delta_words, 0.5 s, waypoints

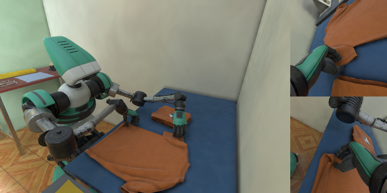R -97 569 823, 1 100 0, 66 0 75, 21, tips 15 28 124, 21 64 125, 4 64 125, -13 65 122, -28 67 109. L 186 569 727, 1 100 1, 17 -1 98, 19, tips 15 -30 125, 21 -64 125, 4 -64 125, -13 -66 121, -28 -67 109. Base. Camera 585, 0 41 91, 100 -1 0

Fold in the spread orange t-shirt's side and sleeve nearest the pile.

R left 4 down 2 near 6 cw 1 close 15t501507500i500492500m500490500r500490500l500490500 L down 2 near 4 tipleft 1 close 17t500491500i500509500m500509500r500508500l500510500 B500501500
